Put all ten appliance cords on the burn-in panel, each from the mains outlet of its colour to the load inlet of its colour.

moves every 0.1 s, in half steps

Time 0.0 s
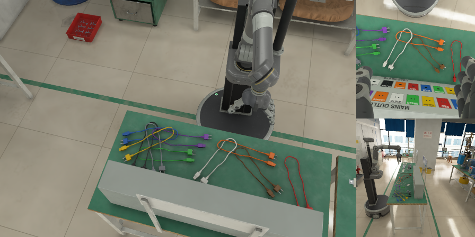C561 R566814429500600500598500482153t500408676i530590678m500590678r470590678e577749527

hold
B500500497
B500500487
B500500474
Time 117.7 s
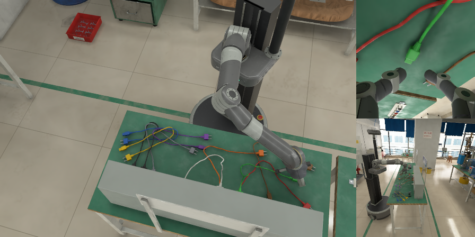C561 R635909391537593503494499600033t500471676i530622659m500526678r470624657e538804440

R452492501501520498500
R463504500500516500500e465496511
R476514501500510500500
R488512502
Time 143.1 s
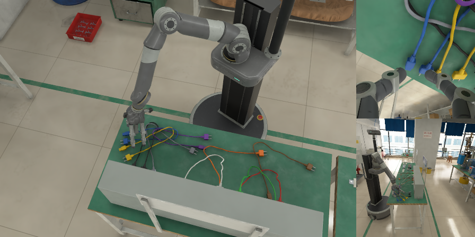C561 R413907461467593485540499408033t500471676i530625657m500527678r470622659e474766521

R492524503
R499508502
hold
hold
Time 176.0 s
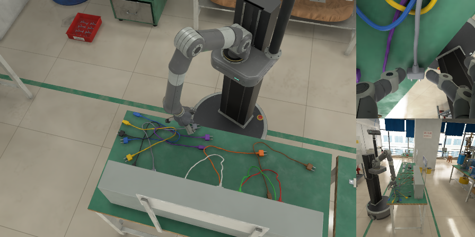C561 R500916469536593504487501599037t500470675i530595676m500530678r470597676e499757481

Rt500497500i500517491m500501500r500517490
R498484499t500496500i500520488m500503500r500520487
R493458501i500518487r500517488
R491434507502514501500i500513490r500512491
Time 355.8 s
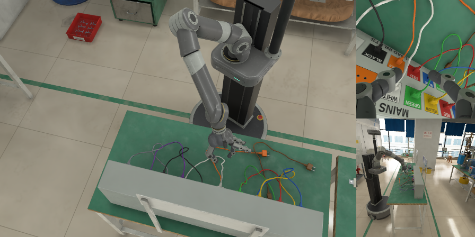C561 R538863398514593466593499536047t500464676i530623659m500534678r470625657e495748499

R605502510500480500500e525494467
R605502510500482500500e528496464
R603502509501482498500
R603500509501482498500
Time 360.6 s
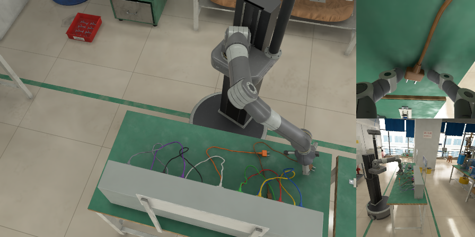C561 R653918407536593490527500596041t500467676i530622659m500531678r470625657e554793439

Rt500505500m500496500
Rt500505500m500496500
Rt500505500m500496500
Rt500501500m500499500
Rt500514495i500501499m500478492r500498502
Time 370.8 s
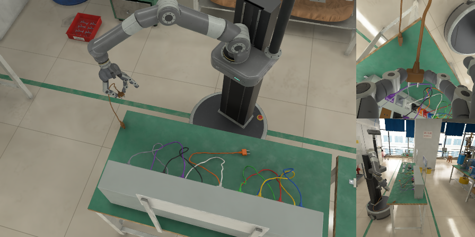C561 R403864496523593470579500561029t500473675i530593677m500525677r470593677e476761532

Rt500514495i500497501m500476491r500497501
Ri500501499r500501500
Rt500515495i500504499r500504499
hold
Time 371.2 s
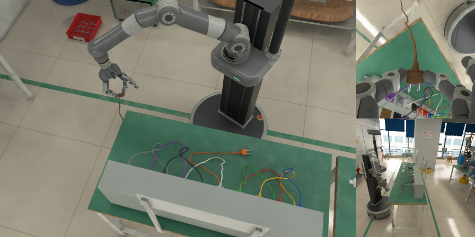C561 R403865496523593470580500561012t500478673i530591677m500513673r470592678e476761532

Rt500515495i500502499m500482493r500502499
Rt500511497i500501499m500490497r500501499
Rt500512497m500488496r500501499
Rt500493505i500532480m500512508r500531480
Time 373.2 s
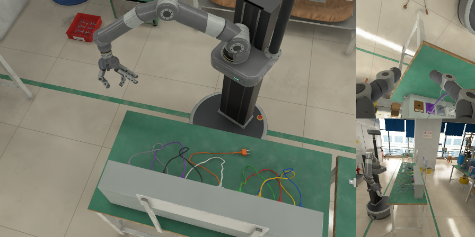C561 R391874517504593463600499508052t500461676i530625657m500536678r470624657e476762541

R479520545500536500500
R477520544500536500500
R477518544500536500500
R477518544500534500500
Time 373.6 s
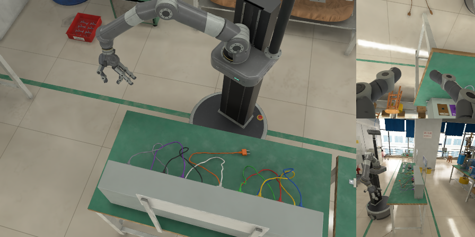C561 R386878527494593463598499480052t500461676i530625657m500536678r470624657e475764544

R479518543502532501500
R480516537502528501500
R486512529500522500500
R490508519500514500500
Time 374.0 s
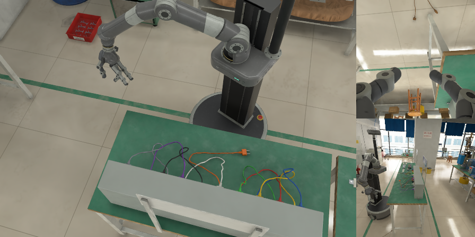C561 R381882535486593465592498460052t500461676i530625657m500536678r470624657e474766546

hold
hold
hold
hold
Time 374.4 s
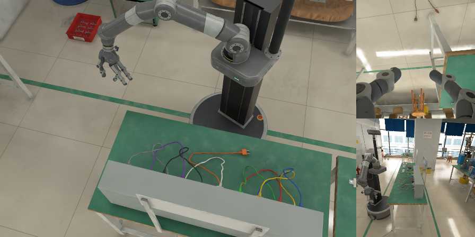C561 R381882536485593466591499458052t500461676i530625657m500536678r470624657e474766546

hold
R500504500
R500512500e502510505
R500520500e504518506
R502524501e504524502
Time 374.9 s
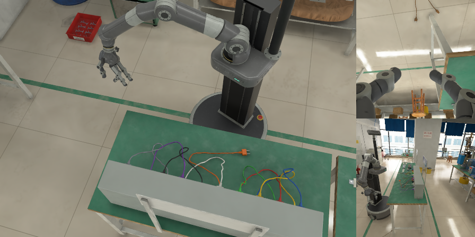C561 R381885536485593466591499458052t500461676i530625657m500536678r470624657e474768546

R501528498e503528499
R501536498e501534498
R500542500e500538500
R500548500e497542501
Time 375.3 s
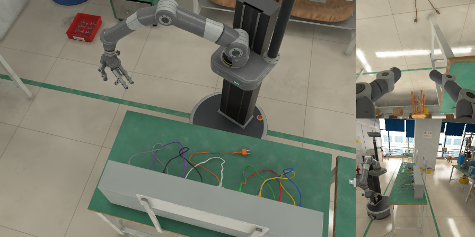C561 R381893536485593466591499458052t500461676i530625657m500536678r470624657e474776546

R500542500e500538500
R500536500e503534499
R500534500e503534499
R500536500e503534499
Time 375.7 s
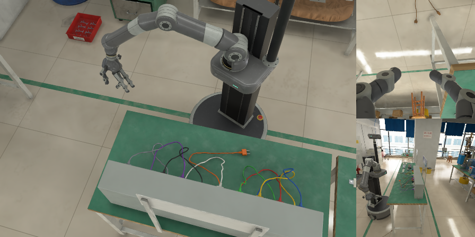C561 R381902536485593466591499458052t500461676i530625657m500536678r470624657e473785546

R500534500e503534499
R500536500e502534501
R502532501e502532501
R500536500e503534499
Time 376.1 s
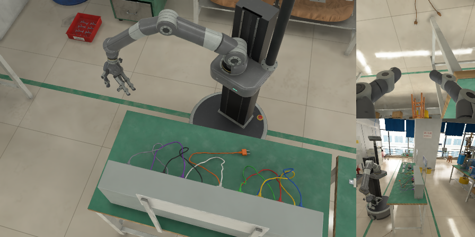C561 R381909536485593466591499458052t500461676i530625657m500536678r470624657e473792546

R500536500e503536499
R500536500e503536499
R500536500e502534501
R500534500e502532501
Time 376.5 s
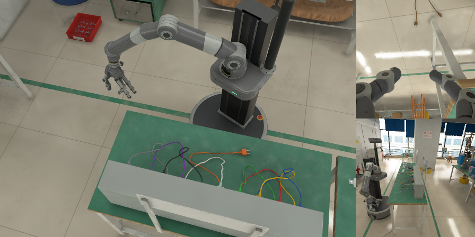C561 R381918536485593466591499458052t500461676i530625657m500536678r470624657e473801546

R500534500e503532499
R500536500e503534499
R501534498e503534499
R500534500e503534499
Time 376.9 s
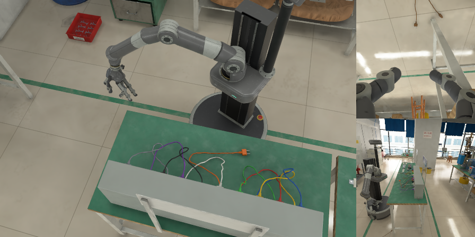C561 R381926536485593466591499458052t500461676i530625657m500536678r470624657e473808546

R500536500e502536501
R500538500e500536500
R500536500500502500500e501534498
R500536500e503534499
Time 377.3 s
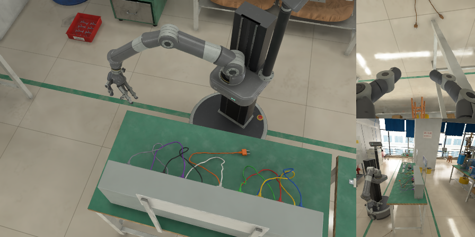C561 R381934536485593466590499457052t500461676i530625657m500536678r470624657e473816546

R500536500e502536501
R500534500e502536501
R500538500e500538500
R500536500e500536500
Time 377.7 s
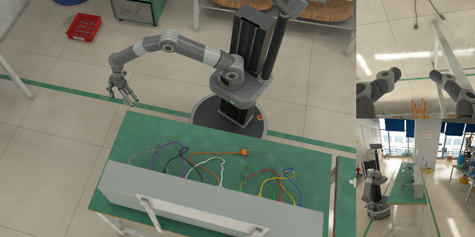C561 R381942536485593466590499457052t500461676i530625657m500536678r470624657e473825546

R500536500e500534500
R500532500e502532501
R500534500e502534501
R500534500e501536498
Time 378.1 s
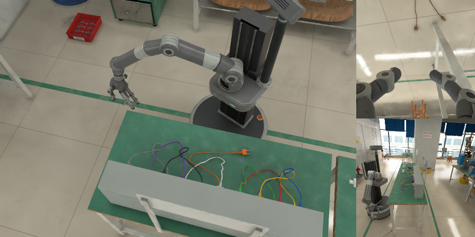C561 R381950536485593466590499457052t500461676i530625657m500536678r470624657e473832547

R501538498e501538498
R501538498e502538501
R500540500e500540500
R500538500e500538500
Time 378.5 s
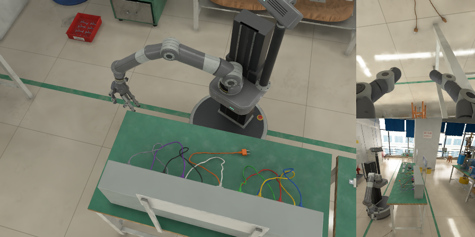C561 R381958536485593466590499457052t500461676i530625657m500536678r470624657e474841546

R500536500e500536500
R502536501e500536500
R500538500e500538500
R500538500e500538500
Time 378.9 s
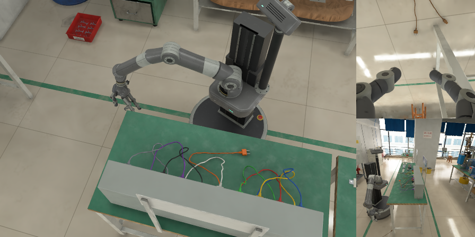C561 R381967536485593466590499457052t500461676i530625657m500536678r470624657e474849546

R500536500e500536500
R500534500e502534501
R500534500e500536500
R500536500e501536498
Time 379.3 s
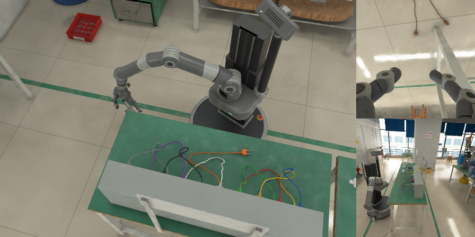C561 R381975536485593466590499457052t500461676i530625657m500536678r470624657e474857546

R500534500e503536499
R500528500e504534500
R500522500e504526500
R500514500e502516501
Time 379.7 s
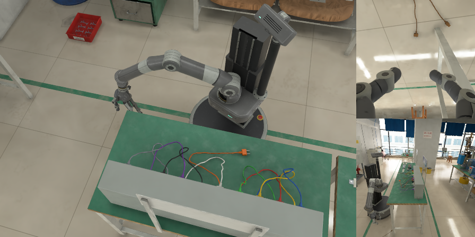C561 R381981536485593466590499457052t500461676i530625657m500536678r470624657e474865546

R500508500e500508500
hold
hold
hold
hold
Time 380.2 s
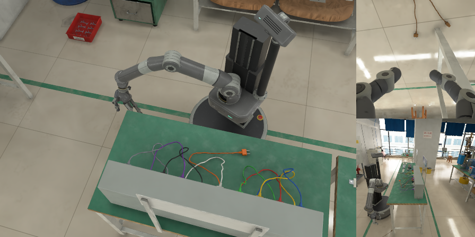C561 R381982536485593466590499457052t500461676i530625657m500536678r470624657e474866546

R500506500e500506500
R500514500e500514500
R500522500e500520500
R500528500e502528501
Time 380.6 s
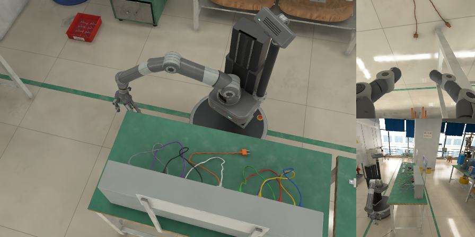C561 R381986536485593466590499457052t500461676i530625657m500536678r470624657e474868546

R500534500e502534501
R500540500e500538500
R500546500e498542499
R501550498e498544499
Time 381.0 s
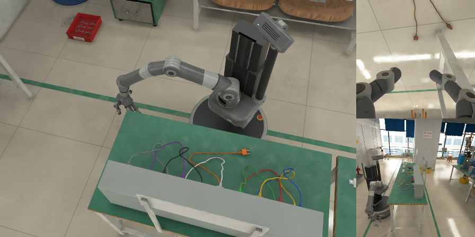C561 R381995536485593466590499457052t500461676i530625657m500536678r470624657e474877546

R501542498e500540500
R500536500e502538501
R499540502e500540500
R500540500e500538500
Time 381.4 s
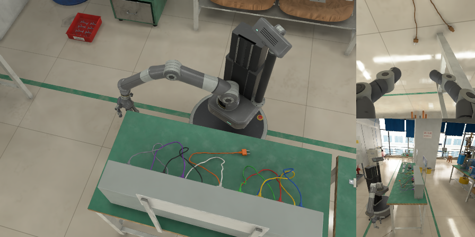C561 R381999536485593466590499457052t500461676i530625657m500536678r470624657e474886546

R500536500e501536498
R502538501e501538498
R500542500e500540500
R500536500e502536501
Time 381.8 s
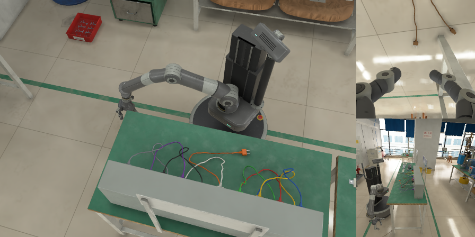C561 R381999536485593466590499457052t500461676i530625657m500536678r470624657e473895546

R500534500e502536501
R500538500e500540500
R500542500e500540500
R500538500e500538500
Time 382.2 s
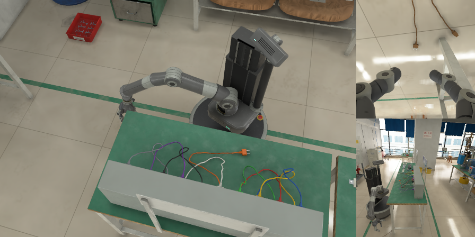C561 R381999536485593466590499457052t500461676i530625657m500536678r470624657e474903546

R500538500e500538500
R500538500e500538500
R500538500e500538500
R500536500e500536500
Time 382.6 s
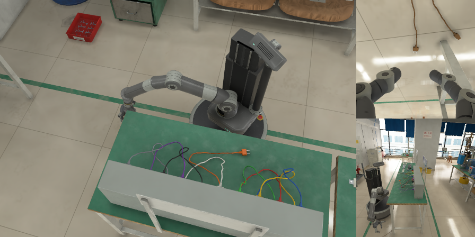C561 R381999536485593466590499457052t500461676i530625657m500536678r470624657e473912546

R500534500e502534501
R500536500e500536500
R500534500e501536498
R501538498e501538498
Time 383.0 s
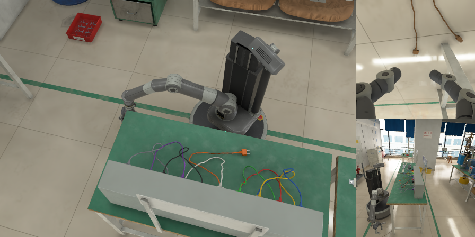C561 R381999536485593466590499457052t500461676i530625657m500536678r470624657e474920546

R500540500e500540500
R500538500e502538501
R500538500e502538501
R500540500e500540500
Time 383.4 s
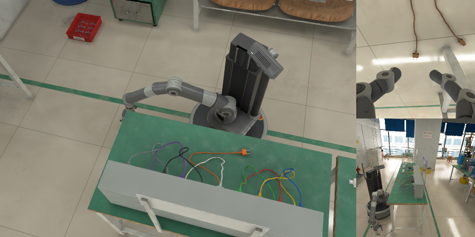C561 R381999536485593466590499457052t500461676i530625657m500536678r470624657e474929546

R500540500e500540500
R500538500e500538500
R500538500e500536500
R500534500e500534500
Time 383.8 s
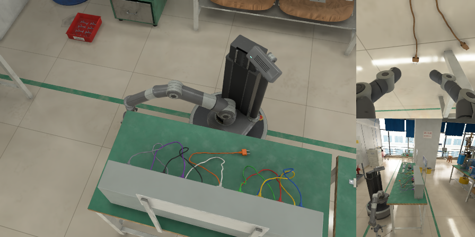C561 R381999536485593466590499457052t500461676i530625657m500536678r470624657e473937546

R500534500e502534501
R500534500e503536499
R500532500e503536499
R500526500e504530500
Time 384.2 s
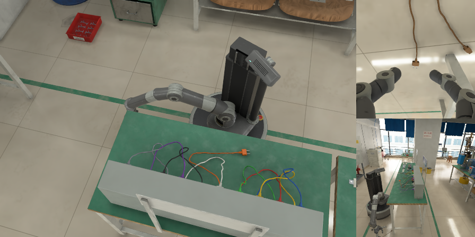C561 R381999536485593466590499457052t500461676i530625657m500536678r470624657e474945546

R500518500e503520499
R500510500e502512501
hold
hold
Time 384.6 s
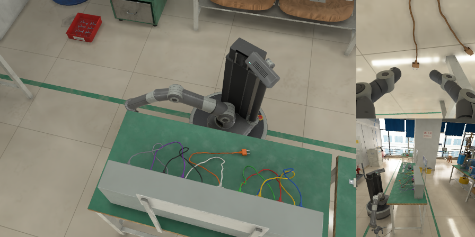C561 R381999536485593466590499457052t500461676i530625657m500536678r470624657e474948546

hold
hold
R487522484499496502500t500502499m500497499
R473544467499494502500t500506499i500498502m500490498r500497503
R463564454498492499500t500503499i500499500m500495499r500500501
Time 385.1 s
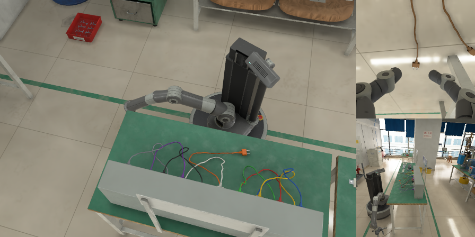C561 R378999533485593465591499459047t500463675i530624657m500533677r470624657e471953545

R456570449497492501500t500500501i500500499m500502501r500501499
R456576445497492503500i500502498r500501499
R459574439498492504500i500505496r500502498
R469574435498492504500
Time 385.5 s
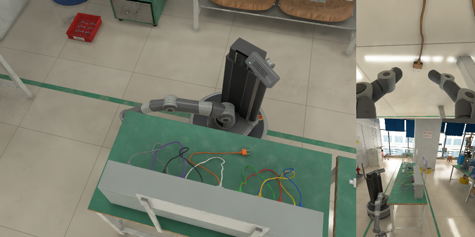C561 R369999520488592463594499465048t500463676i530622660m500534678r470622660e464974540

R480574429497490503500i500503497
R487570429497492503500
R490564431497494503500
R493550445498494504500
